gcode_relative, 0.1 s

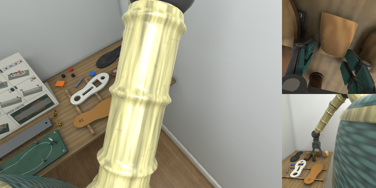R 757 -156 26, -2 1 -100, -70 -71 1, 66. Base. Camera 179 -310 755, 53 13 -84, 12 -99 -7

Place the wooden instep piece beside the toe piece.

G91 G1 X0.4 Y-0.2 Z-1.0
